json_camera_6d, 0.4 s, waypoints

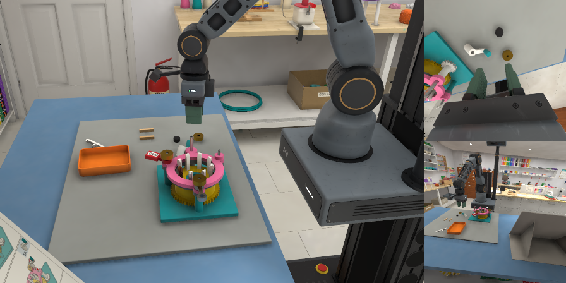R -44 -69 1023, -2 86 52, 7 -52 85, 38. Base. Camera 573, 3 -86 -52
{"arm": {"position": [-0.044, -0.069, 1.023], "rotation": [-0.997, -0.053, 0.053, 0.073, -0.515, 0.854], "gripper": 0.038}, "base": [0.000, 0.000, 0.000]}

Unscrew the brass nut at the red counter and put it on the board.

{"arm": {"position": [-0.059, -0.065, 0.964], "rotation": [-0.694, -0.383, 0.609, 0.719, -0.347, 0.602], "gripper": 0.038}, "base": [0.000, 0.000, 0.000]}
